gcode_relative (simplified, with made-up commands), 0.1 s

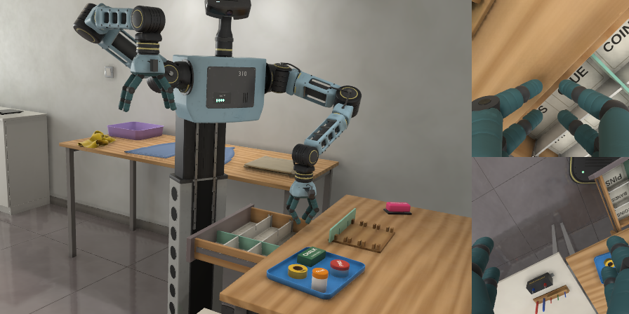R 358 -405 1253, 0 0 -100, 0 100 0, 112, tips 19 -66 131, 19 66 131, -19 66 131, -19 -66 131. L 378 140 861, -1 3 -100, -35 -94 -2, 16, tips 19 16 131, 19 -16 131, -19 -16 131, -19 16 131. Base. Camera 1585 -885 1411, -83 52 -22, 52 85 5

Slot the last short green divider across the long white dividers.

T2 G91 G1 X8.3 Y10.8 Z4.8 A-0.2 B-0.1 C-3.9 S15.6
